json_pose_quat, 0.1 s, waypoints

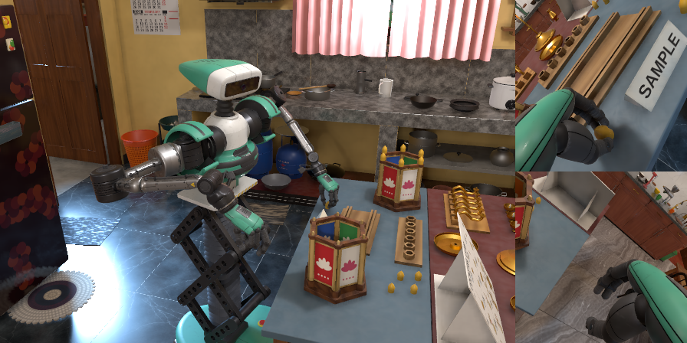R 397 -400 331, 0 0 -100, 96 26 0, 34, tips 15 22 124, 24 71 125, 6 71 125, -10 40 66, -21 39 60. L 238 453 40, 0 -1 -100, -97 26 0, 16, tips 16 -34 125, 21 -65 127, 4 -66 127, -10 -40 66, -21 -39 59. Base. Camera 1003 -1281 1031, -50 76 -40, 84 54 -2
{"right": {"position": [0.397, -0.400, 0.331], "rotation": [0.001, -0.607, -0.795, 0.002], "gripper": 0.034, "thumb": [0.015, 0.022, 0.124], "index": [0.024, 0.071, 0.125], "middle": [0.006, 0.071, 0.125], "ring": [-0.010, 0.040, 0.066], "little": [-0.021, 0.039, 0.060]}, "left": {"position": [0.238, 0.453, 0.040], "rotation": [0.002, 0.608, -0.794, 0.002], "gripper": 0.016, "thumb": [0.016, -0.034, 0.125], "index": [0.021, -0.065, 0.127], "middle": [0.004, -0.066, 0.127], "ring": [-0.010, -0.040, 0.066], "little": [-0.021, -0.039, 0.059]}, "base": [0.000, 0.000, 0.000]}

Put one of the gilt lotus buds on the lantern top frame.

{"right": {"position": [0.397, -0.401, 0.331], "rotation": [0.003, -0.603, -0.798, 0.000], "gripper": 0.035, "thumb": [0.015, 0.021, 0.125], "little": [-0.021, 0.039, 0.059]}, "left": {"position": [0.252, 0.438, 0.105], "gripper": 0.003, "thumb": [0.015, -0.048, 0.121], "index": [0.021, -0.059, 0.125], "middle": [0.004, -0.059, 0.125], "ring": [-0.010, -0.040, 0.065], "little": [-0.021, -0.039, 0.060]}}
